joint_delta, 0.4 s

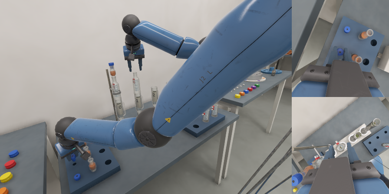R joints -38 60 58 -28 -103 57, 677 117 394, 44 -25 -87, -49 -87 0, 42. L joints 32 32 54 12 -59 -26, 648 520 82, 49 9 -87, 17 -98 0, 21. Torso joints 655. Camera 41 509 533, 76 -53 -39, -60 -80 -9

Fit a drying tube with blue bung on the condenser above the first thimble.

R516346795493432352500 L460444684467385569491
